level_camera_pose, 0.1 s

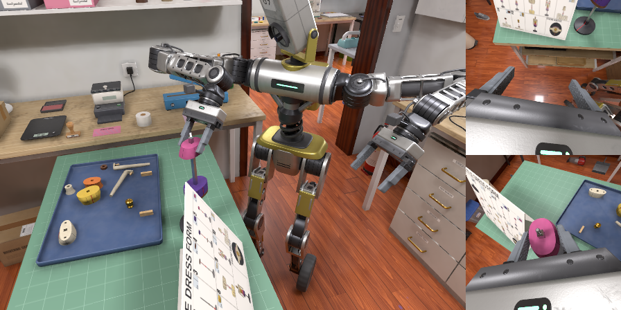R -118 438 692, -38 71 -59, -84 0 54, 54. L 346 467 595, -60 76 -24, -18 16 97, 110. Base. Camera 751, 0 56 83, 100 0 0
R471609423462571441416500554054 L586617399440576476482516597110 B500500500

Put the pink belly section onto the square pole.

R471620423462571441416500554049
